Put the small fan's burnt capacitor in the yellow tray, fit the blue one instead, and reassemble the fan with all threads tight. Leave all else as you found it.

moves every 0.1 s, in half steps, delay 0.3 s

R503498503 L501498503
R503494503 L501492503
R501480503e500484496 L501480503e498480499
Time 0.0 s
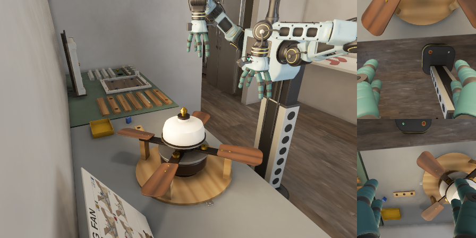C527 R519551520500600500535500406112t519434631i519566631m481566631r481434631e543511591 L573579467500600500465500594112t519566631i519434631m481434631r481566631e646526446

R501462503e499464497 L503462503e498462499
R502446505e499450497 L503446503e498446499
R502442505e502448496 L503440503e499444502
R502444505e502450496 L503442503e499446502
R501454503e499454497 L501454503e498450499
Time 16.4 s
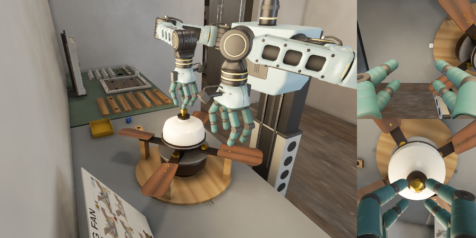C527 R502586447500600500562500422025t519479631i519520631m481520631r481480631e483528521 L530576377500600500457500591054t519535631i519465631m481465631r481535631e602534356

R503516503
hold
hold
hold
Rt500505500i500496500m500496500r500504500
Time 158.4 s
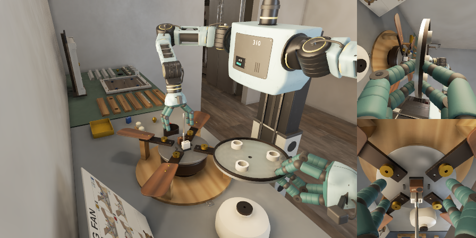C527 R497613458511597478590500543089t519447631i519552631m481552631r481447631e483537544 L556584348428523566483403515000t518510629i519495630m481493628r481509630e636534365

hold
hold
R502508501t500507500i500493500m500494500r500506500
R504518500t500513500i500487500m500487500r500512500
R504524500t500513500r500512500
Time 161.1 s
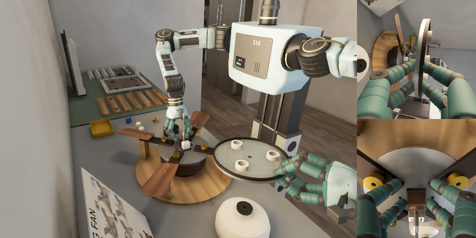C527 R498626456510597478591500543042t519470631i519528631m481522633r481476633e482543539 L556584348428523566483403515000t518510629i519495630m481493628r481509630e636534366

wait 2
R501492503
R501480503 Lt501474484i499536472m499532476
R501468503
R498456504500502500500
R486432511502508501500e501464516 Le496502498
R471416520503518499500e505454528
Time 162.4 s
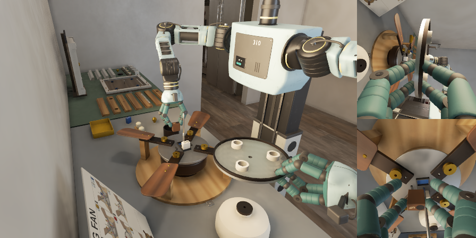C527 R489610462506598479597499524042t519470631i519529631m481521633r481478633e484535548 L556584348428523566483403515000t519510629i519495630m481493628r481509630e636534366

R485506513502510501500
hold
hold
hold
B500499500
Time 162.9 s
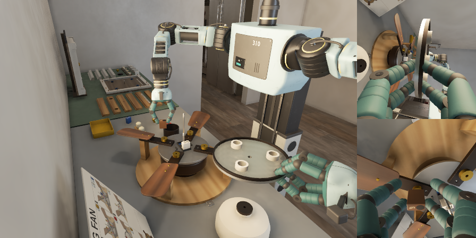C527 R481611467503598481600498505042t519470631i519529631m481521633r481478633e485536551 L556584348428523566483403515000t519510629i519495630m481493628r481509630e636534366

B504493500
B510482499
B517470499
B522460498
B526452498
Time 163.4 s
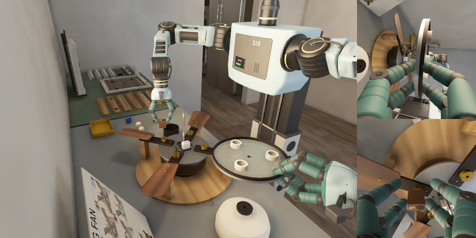C527 R479611469502598481600499505042t519470631i519529631m481521633r481478633e482536554 L554584350428522566484402515000t519510629i519495630m481493628r481509630e633534368

B528449498
B528450498
B525455498
B521463499
B515473499
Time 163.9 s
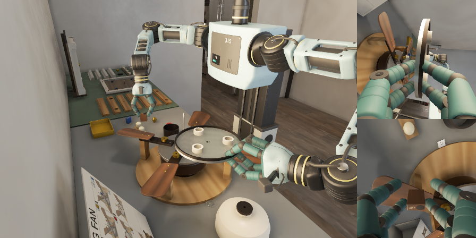C527 R455611486502598480600498504042t519470631i519529631m481521633r481478633e464536568 L530584367429523566483403516000t519510629i519495630m481493628r481509630e614534381

Lt500475484r500460466 B508485499
hold
hold
hold
R500500500
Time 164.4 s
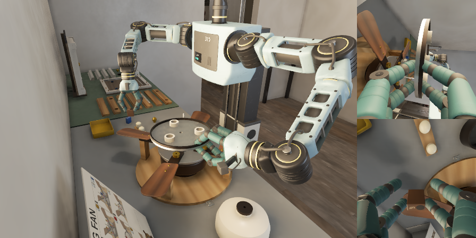C527 R441611497502598480600498504042t519470631i519529631m481521633r481478633e447535580 L515584377429523566483403516000t519510629i519495630m481493628r481509630e597534393

hold
hold
hold
hold
hold
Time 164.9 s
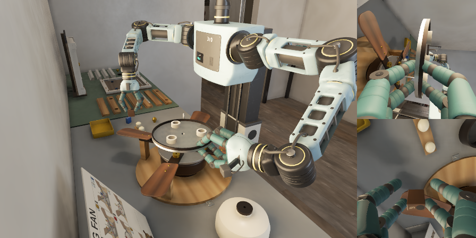C527 R442611496502598481600499504042t519470631i519529631m481521633r481478633e447536580 L516584376429523567483403515000t519510629i519495630m481493628r481509630e597534392

hold
hold
hold
R478512519500514500500
R454528534502532501500
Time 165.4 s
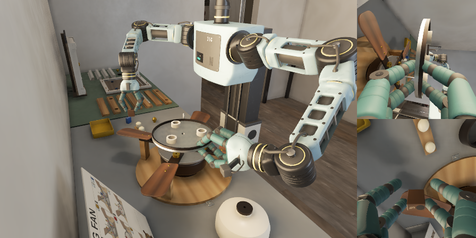C527 R442611495502598481600499504042t519470631i519529631m481521633r481478633e447536580 L516584376429523566483403515000t519510629i519495630m481493628r481509630e597534392

R426546552504550502500
R406556565504562502500
R395562571501570503500
R391566575500574504500
R391566575499574506500e504522506
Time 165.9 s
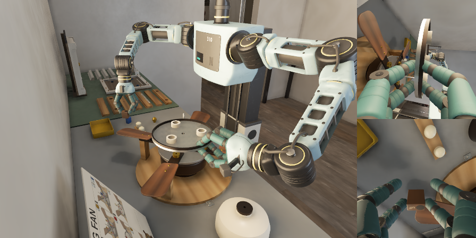C527 R432617502498598482598499482042t519470631i519529631m481521633r481478633e448537582 L516584376429523566483403515000t519510629i519495630m481493628r481509630e597534392

R391564575497574505500e501522498
R392564573497574507500
R395564571494570508500
R411552560494558508500
R433540546495544506500
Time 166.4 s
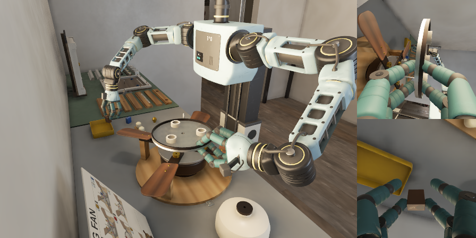C527 R407632518487598486573500432042t519470631i519529631m481521633r481478633e449543585 L516584376429523566483403515000t519510629i519495630m481493628r481509630e596534392

R462522529497528505500
hold
hold
hold
hold
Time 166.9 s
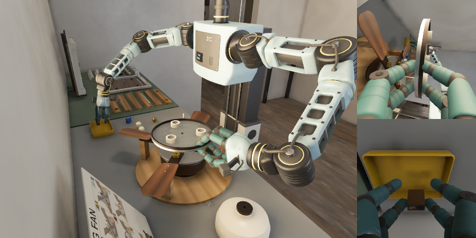C527 R391642529479597490543500410042t519470631i519529631m481521633r481478633e449549582 L516584376429523566483403515000t519510629i519495630m481493628r481509630e596534392

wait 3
R502498501
hold
hold
R499514506
R497530512
R495542515499500502500
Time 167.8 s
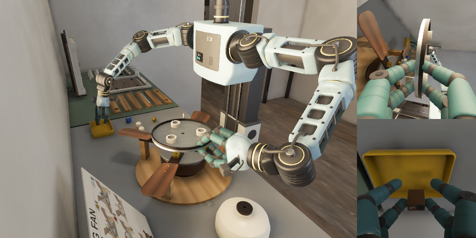C527 R391642529478597490542500409042t519470631i519529631m481521633r481478633e449549582 L516584376429523566483403515000t519510629i519495630m481493628r481509630e596534392

R497546516
R499540513
R501532507
R500518504
hold
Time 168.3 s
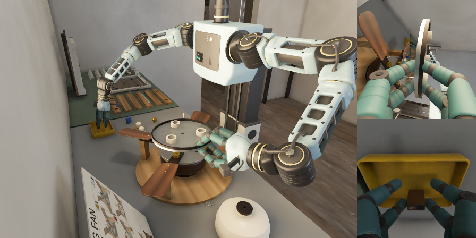C527 R390650531478597490543500409042t519470631i519529631m481521633r481478633e449553580 L516584376429523566483403515000t519510629i519495630m481493628r481509630e596534392

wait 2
Rm500504500r500495500
hold
Rm500504500
Rm500504500r500496500
Rm500503499r500498499
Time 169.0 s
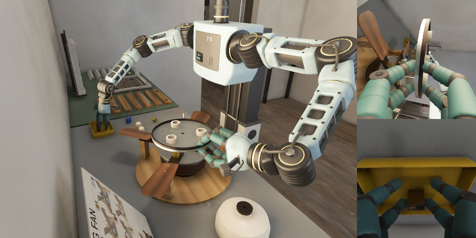C527 R389653531477597490542500409042t519470631i519529631m481522633r481476633e449555579 L516584376429523566483403515000t519510629i519495630m481493628r481509630e596534392

Rr500498499
Rm500503499
Rr500499499
Rm500502499r500500499
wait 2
R502472501i500501500m500502500r500498500 Lt499475485m500532477r500460465
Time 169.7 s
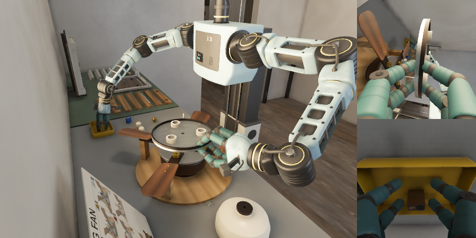C527 R389653531477597490542500409042t519470631i519529631m481528632r481471632e449555579 L516584376429523566483403515000t519510629i519495630m481493628r481509630e596534392

R503442503500496500500
R510424511503478497500
R520426523509456495500
R528450530512432492500e508470535
R532478535513418491500e508482526
R535496538511410490500e508494521
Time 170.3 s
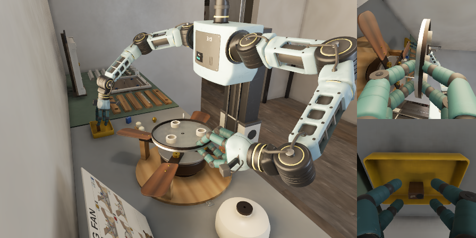C527 R390645532478597490546501411043t519470631i519529631m481530631r481470631e449551583 L516584376429523566483403515000t518510629i519495630m481493629r481509630e596534392

R536504541510406492500e512498523
R536504541506406492500
R536504541504408491500
R536504541502408492500
R537504539499406493500
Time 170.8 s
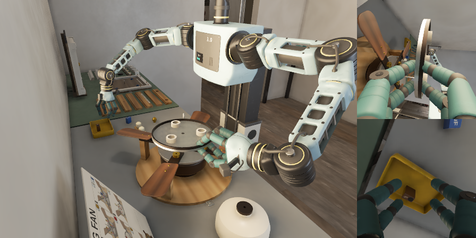C527 R397639539490599489590504456043t519470631i519530631m481530631r481470631e452547590 L516584376429523566483403515000t518510629i519495630m481493629r481509630e597534392

R537506539497406492500
R537506539495406491500
R534504540491408491500
R535504538488410492500
R533504537485416493500
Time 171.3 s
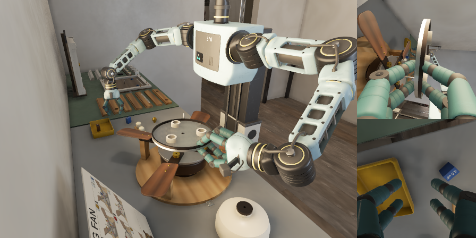C527 R406640548505599488596498528043t519470631i519530631m481530631r481470631e455548596 L516584376429523566483403515000t518510629i519495630m481493629r481509630e596534392

R530502531487426494500
R520502523491452496500
hold
hold
R502500501500498500500
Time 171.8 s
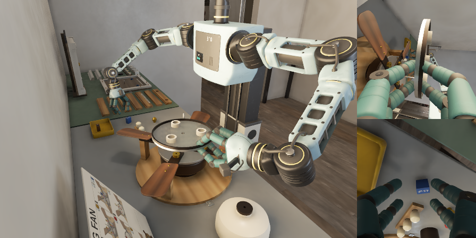C527 R414641556519597488556499583043t519470631i519530631m481530631r481470631e458549599 L516584376429523566483403515000t518510629i519495630m481493629r481509630e596534392

hold
hold
R506516501
R510534498500502500500e492510488
R514548498e489512482
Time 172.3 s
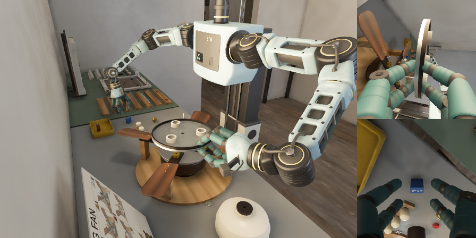C527 R415641557521597488548500588043t519470631i519530631m481530631r481470631e458549600 L516584376429523566483403515000t518510629i519495630m481493629r481509630e596534392

R512550497
R510546498
R507536499
R504522502
hold
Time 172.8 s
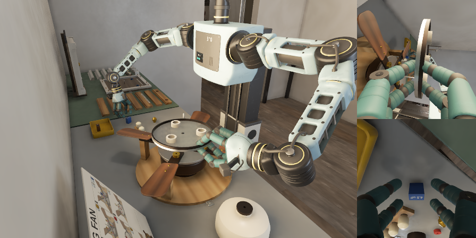C527 R416649556522597488548500588043t519470631i519530631m481530631r481470631e457551597 L516584376429523566483403516000t518510629i519495630m481493629r481509630e597534392

R501502503
hold
hold
Rm500497501r500503501
hold
hold
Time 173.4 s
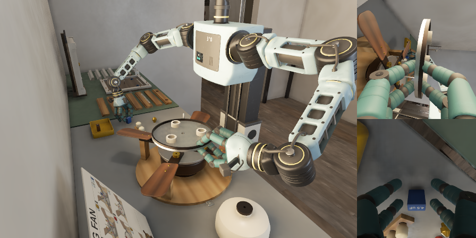C527 R417654556521597488548500588043t519470631i519530631m481530631r481470631e456553595 L516584376429523566483403515000t518510629i519495630m481493629r481509630e596534392

Rm500497501r500503501 Lt501475485i500535473
Rm500496501r500504501
Rm500496500r500504500
Rm500495500r500505500
Rm500494500r500505500
Rm500495500r500505500
Rm500494499r500505499
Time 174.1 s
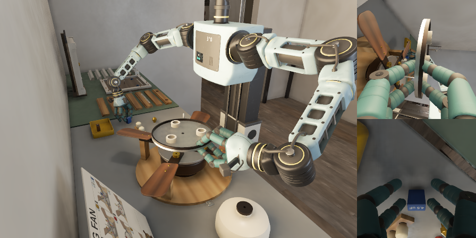C527 R417654556521597488548500588043t519470631i519530631m481525633r481475633e456553595 L516584376429523566483403515000t519510629i519495630m481493629r481509630e596534392

Rm500493499r500507499
Rm500493498
hold
R502498501m500494498r500506498
R502490501
R502478501
R504454500500502500500
R509432491500504500500
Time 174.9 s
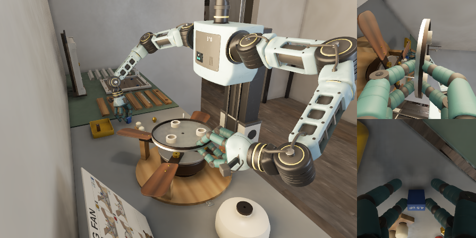C527 R417654556521597488548500588043t519470631i519530631m481521633r481478633e456553595 L516584376429523566483403515000t519510629i519495630m481493629r481509630e596534392

R526418463500510500500
R542418433500518500500
R557424409500524500500
R564432399500526500500
R566436394500526500500
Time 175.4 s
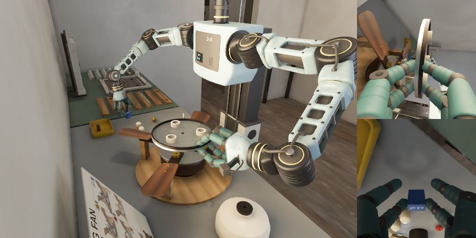C527 R420641552520597488552500585043t519470631i519530631m481521633r481479633e459547601 L516584376429523566483403515000t519510629i519495630m481493629r481509630e596534392

R566438394499528497500
R566438394499528497500e475480469
R567438397499528497500e472482461
R566438398498528499500e470480455
R565442402498526499500e470488446
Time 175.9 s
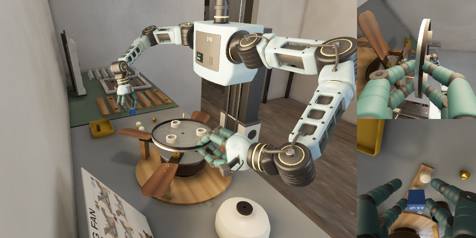C527 R432627531516597485567500574043t519470631i519530631m481521633r481479633e458544601 L516584376429523566483403515000t519510629i519495630m481493629r481509630e596534392

R553452419498522499500e472488450
R541464440499516497500
R524478467
R510490487498504499500
hold
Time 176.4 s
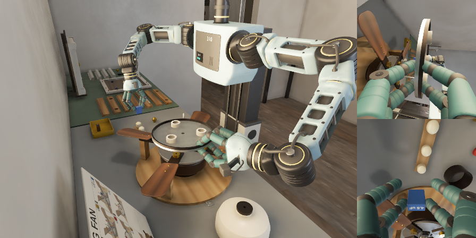C527 R446614508513598482581500559043t519470631i519530631m481521633r481479633e452540591 L516584376429523566483403515000t519510629i519495630m481493629r481509630e596534392

hold
hold
B500501500
B496507500
B490518501
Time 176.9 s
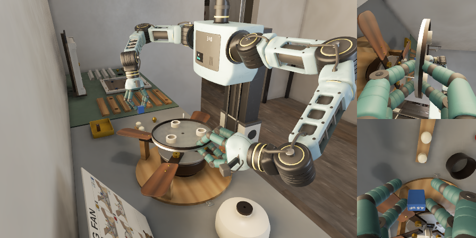C527 R449611503513597481584500555043t519470631i519530631m481521633r481479633e450539588 L516584376429523566483403515000t519510629i519495630m481493629r481509630e596534392

B483531502
B478541502
B474548502
B473551502
R499500502 B473550502
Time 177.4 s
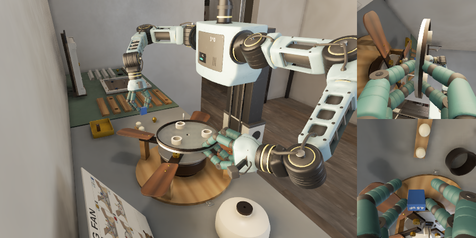C527 R454612499513597480583500555043t519470631i519530631m481521633r481479633e457539583 L521583373429523566483403516000t519510629i519495630m481493629r481509630e604534388

B475545502
B480537502
B486527501
B493514501
hold
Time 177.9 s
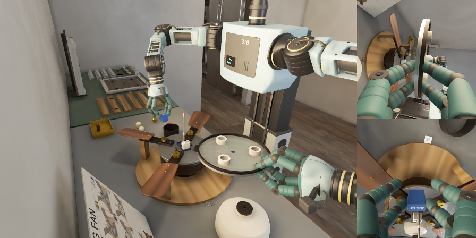C527 R481611478513597481583500556043t519470631i519530631m481521633r481479633e481539564 L549584352428522566483403515000t519510629i519495630m481493629r481509630e629534370

hold
hold
hold
hold
hold
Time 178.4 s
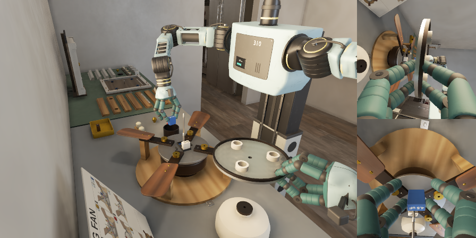C527 R486611474513597481583500556043t519470631i519530631m481521633r481479633e487539559 L555584348428523565483403515000t519510629i519495630m481493629r481509630e636534365

hold
hold
hold
hold
hold
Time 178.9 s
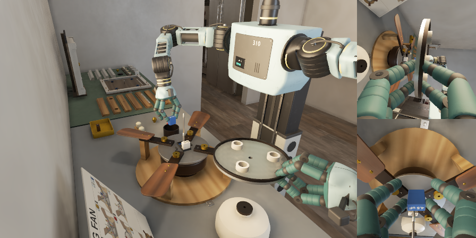C527 R487611473513597481583500556043t519470631i519530631m481521633r481479633e487539558 L556584348428522565483403515000t519510629i519495630m481493629r481509630e636534365

R504498500
R513498486500504500500
R527496466498510499500
R542496442498516499500
R552500425498520499500
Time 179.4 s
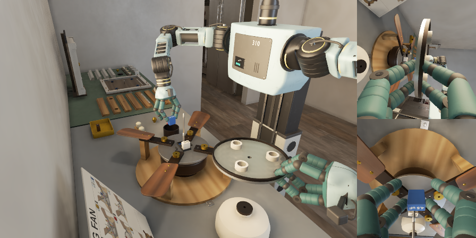C527 R487611473513597481583500556043t519470631i519530631m481521633r481479633e487539558 L556584348428523565483403515000t519510629i519495630m481493629r481509630e636534365

R550526428498520499500
R540552446498516499500
R524562471
R510554492
R504534502
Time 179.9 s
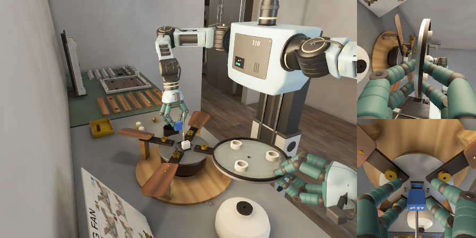C527 R496614459511597479589500545043t519470631i519530631m481521633r481479633e482542543 L555584348428523565483403515000t519510629i519495630m481493629r481509630e636534365

hold
hold
hold
R501500503497502501500
hold
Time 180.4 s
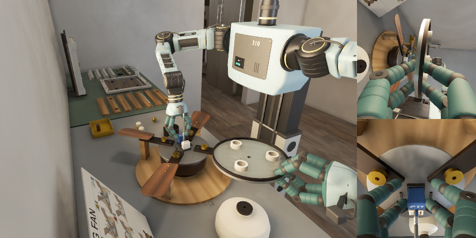C527 R498623456511597478591500543043t519470631i519530631m481521633r481479633e482546541 L555584348428523565483403515000t519510629i519495630m481493629r481509630e636534365

R500500504497502501500
hold
hold
hold
R501504503e499496493
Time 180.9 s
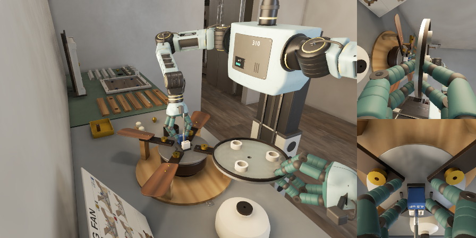C527 R498623456510597477591501542043t519470631i519530631m481521633r481479633e482546541 L555584348428523565483403515000t519510629i519495630m481493629r481509630e636534365

R501510503
R501514503502498501500
R501514503
R501508503500500500500
hold
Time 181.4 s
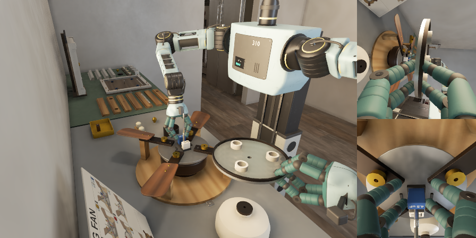C527 R498624456510597477591501542043t519470631i519530631m481521633r481479633e482546541 L555584348428523565483403515000t519510629i519495630m481493629r481509630e636534365

R501502503
hold
hold
Rm500505500r500495500
hold
